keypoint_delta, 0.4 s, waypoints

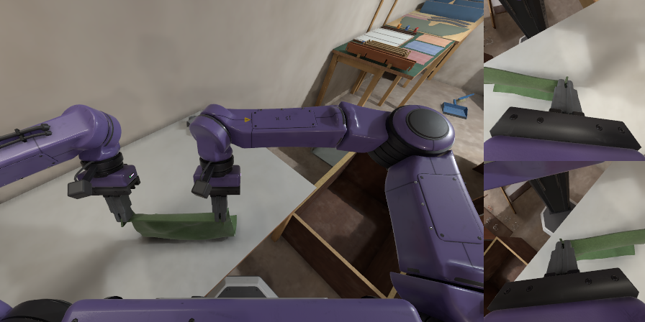R -51 419 168, 0 90 -44, -100 0 0, 4. L -283 418 168, 1 90 -43, -100 1 -1, 3. Base. Head 0 52. Camera 1428, 0 78 62, 100 0 0

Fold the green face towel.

R500547478496484473505484473 L499548478506483473497484473 B500500499 E500500
